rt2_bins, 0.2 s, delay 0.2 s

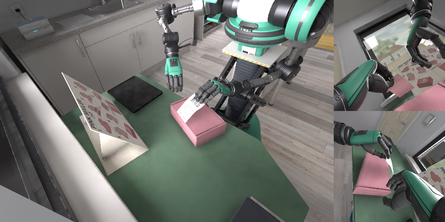R 481 -96 138, 3 6 -100, 63 77 7, 29, tips 15 25 124, 21 69 125, 4 69 125, -12 70 122, -27 72 109. L 504 43 159, 89 -25 -38, -35 15 -93, 0, tips 16 -42 124, 22 -54 125, 4 -53 125, -12 -49 120, -27 -51 109. Base. Camera 934 382 643, -43 -56 -71, -73 67 -9

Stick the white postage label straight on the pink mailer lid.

0 128 128 128 128 128 129 178 128 128 128 128 128 128 128 128 128 128 128 128 128 128 128 128 128 128 128 128 128 255 128 128 128 128 128 128 128 128 128 128 128 128 128 128 128 128 128 128
